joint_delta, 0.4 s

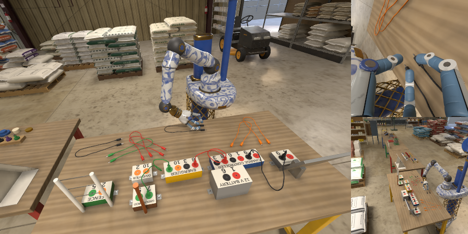R joints 62 53 7 109 30 65 16, 325 -152 70, 10 80 -59, -4 -59 -81, 28, tips 0 -22 146, 19 11 147, -19 11 146. Torso joints 581. Base. Camera 1080 -382 714, -80 9 -60, 15 99 -6

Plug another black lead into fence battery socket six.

R495544492473504487506499t500499501i500500500m499500500 B500500500
